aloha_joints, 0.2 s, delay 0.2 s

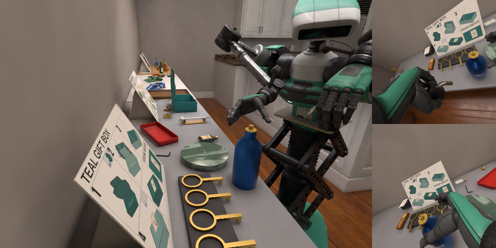R joints 126 15 -123 126 -152 80 18, 489 72 1020, 59 69 -42, 76 -65 -1, 96, tips 15 -13 123, 21 106 124, 3 106 125, -13 107 122, -28 104 102. L joints -25 97 56 131 81 -79 51, 434 280 1079, 0 1 -100, -100 -5 0, 39, tips 15 -21 124, 21 -74 126, 4 -75 126, -12 -68 122, -28 -69 109. Torso joints 233. Base. Camera 996 523 1256, -47 -80 -37, -86 50 1
[-0.435, 1.693, 0.969, 2.290, 1.409, -1.378, 0.886, 0.40, 0.015, -0.021, 0.124, 0.021, -0.074, 0.126, 0.004, -0.075, 0.126, -0.012, -0.068, 0.122, -0.028, -0.069, 0.109, 2.206, 0.254, -2.142, 2.208, -2.660, 1.388, 0.320, 1.00, 0.015, -0.013, 0.123, 0.021, 0.106, 0.124, 0.003, 0.106, 0.125, -0.013, 0.107, 0.122, -0.028, 0.104, 0.102, 0.233, 0.000, 0.000, 0.000]

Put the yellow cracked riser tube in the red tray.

[-0.430, 1.697, 0.974, 2.288, 1.415, -1.384, 0.886, 0.24, 0.018, -0.053, 0.113, 0.020, -0.054, 0.120, 0.005, -0.061, 0.122, -0.012, -0.068, 0.122, -0.028, -0.069, 0.109, 2.251, 0.277, -2.114, 2.225, -2.615, 1.374, 0.292, 1.00, 0.015, -0.012, 0.123, 0.021, 0.106, 0.124, 0.003, 0.106, 0.125, -0.013, 0.107, 0.122, -0.028, 0.104, 0.103, 0.232, 0.000, 0.000, 0.000]
